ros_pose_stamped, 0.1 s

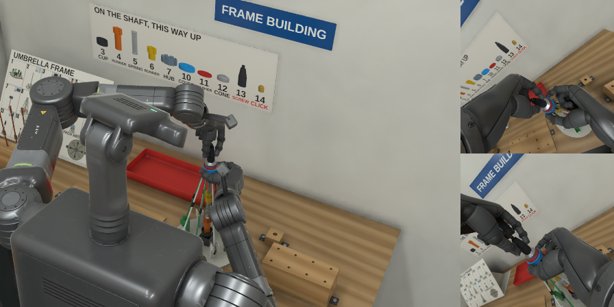R 547 74 281, 41 88 -26, 91 -42 0, 22, tips 16 21 124, 16 72 125, 6 45 62, -11 43 56, -22 42 51. L 548 80 331, -2 0 -100, -100 0 2, 0, tips 5 -39 124, 26 -58 125, 7 -45 69, -10 -41 61, -21 -40 56. Base. Camera -572 -457 1247, 74 32 -59, 44 -90 6
right_pose: {position: {x: 0.5474, y: 0.0744, z: 0.2811}, orientation: {x: -0.668, y: -0.428, z: -0.514, w: 0.327}}
right_gripper: {position: 0.0223}
right_thumb: {thumb_x: 0.0156, thumb_y: 0.0213, thumb_z: 0.1244}
right_index: {index_x: 0.0157, index_y: 0.0719, index_z: 0.1252}
right_middle: {middle_x: 0.0061, middle_y: 0.0453, middle_z: 0.0624}
right_ring: {ring_x: -0.0106, ring_y: 0.0429, ring_z: 0.0557}
right_little: {little_x: -0.0221, little_y: 0.0416, little_z: 0.0509}
left_pose: {position: {x: 0.5480, y: 0.0802, z: 0.3306}, orientation: {x: 0.706, y: -0.708, z: -0.008, w: 0.008}}
left_gripper: {position: 0.0000}
left_thumb: {thumb_x: 0.0048, thumb_y: -0.0386, thumb_z: 0.1242}
left_index: {index_x: 0.0259, index_y: -0.0581, index_z: 0.1255}
left_middle: {middle_x: 0.0068, middle_y: -0.0446, middle_z: 0.0693}
left_ring: {ring_x: -0.0100, ring_y: -0.0415, ring_z: 0.0614}
left_little: {little_x: -0.0214, little_y: -0.0403, little_z: 0.0557}
base: {forward: 0.0000, left: 0.0000, turn_left: 0.000}

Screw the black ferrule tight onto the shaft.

right_pose: {position: {x: 0.5474, y: 0.0743, z: 0.2812}, orientation: {x: -0.668, y: -0.428, z: -0.514, w: 0.327}}
right_gripper: {position: 0.0074}
right_thumb: {thumb_x: 0.0167, thumb_y: 0.0351, thumb_z: 0.1215}
right_index: {index_x: 0.0167, index_y: 0.0582, index_z: 0.1223}
right_middle: {middle_x: 0.0061, middle_y: 0.0454, middle_z: 0.0623}
right_ring: {ring_x: -0.0108, ring_y: 0.0431, ring_z: 0.0553}
right_little: {little_x: -0.0213, little_y: 0.0408, little_z: 0.0517}
left_pose: {position: {x: 0.5481, y: 0.0803, z: 0.3301}, orientation: {x: 0.706, y: -0.708, z: -0.008, w: 0.008}}
left_thumb: {thumb_x: 0.0008, thumb_y: -0.0366, thumb_z: 0.1242}
left_index: {index_x: 0.0299, index_y: -0.0591, index_z: 0.1245}
left_middle: {middle_x: 0.0068, middle_y: -0.0447, middle_z: 0.0686}
left_ring: {ring_x: -0.0102, ring_y: -0.0414, ring_z: 0.0605}
left_little: {little_x: -0.0217, little_y: -0.0404, little_z: 0.0550}
